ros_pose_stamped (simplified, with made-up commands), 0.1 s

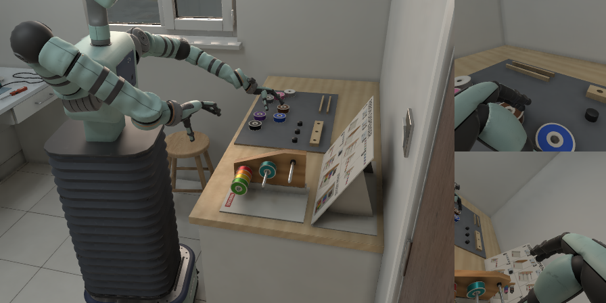R 397 -302 340, 35 36 -87, 61 61 50, 81, tips 13 -10 103, 18 89 104, 3 90 105. L 587 420 70, 50 -48 -72, -69 -72 0, 81, tips 13 9 104, 18 -87 105, 3 -88 106. Base. Camera 593 -1347 875, -11 86 -51, 99 10 -5
right_pose: {position: {x: 0.3972, y: -0.3023, z: 0.3397}, orientation: {x: 0.370, y: 0.892, z: 0.240, w: 0.098}}
right_gripper: {position: 0.0806}
right_thumb: {thumb_x: 0.0127, thumb_y: -0.0104, thumb_z: 0.1033}
right_index: {index_x: 0.0178, index_y: 0.0890, index_z: 0.1043}
right_middle: {middle_x: 0.0034, middle_y: 0.0897, middle_z: 0.1053}
left_pose: {position: {x: 0.5868, y: 0.4204, z: 0.0699}, orientation: {x: 0.862, y: -0.344, z: 0.345, w: 0.139}}
left_gripper: {position: 0.0806}
left_thumb: {thumb_x: 0.0125, thumb_y: 0.0093, thumb_z: 0.1036}
left_index: {index_x: 0.0178, index_y: -0.0869, index_z: 0.1050}
left_middle: {middle_x: 0.0032, middle_y: -0.0881, middle_z: 0.1056}
base: {forward: 0.0000, left: 0.0000, turn_left: 0.000}

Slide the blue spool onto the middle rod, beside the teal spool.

right_pose: {position: {x: 0.3974, y: -0.3021, z: 0.3397}, orientation: {x: 0.371, y: 0.892, z: 0.240, w: 0.098}}
right_thumb: {thumb_x: 0.0126, thumb_y: -0.0103, thumb_z: 0.1033}
right_middle: {middle_x: 0.0034, middle_y: 0.0896, middle_z: 0.1053}
left_pose: {position: {x: 0.5952, y: 0.4124, z: 0.0527}, orientation: {x: 0.863, y: -0.341, z: 0.347, w: 0.137}}
left_gripper: {position: 0.0709}
left_thumb: {thumb_x: 0.0125, thumb_y: 0.0015, thumb_z: 0.1045}
left_index: {index_x: 0.0178, index_y: -0.0830, index_z: 0.1059}
left_middle: {middle_x: 0.0032, middle_y: -0.0842, middle_z: 0.1056}
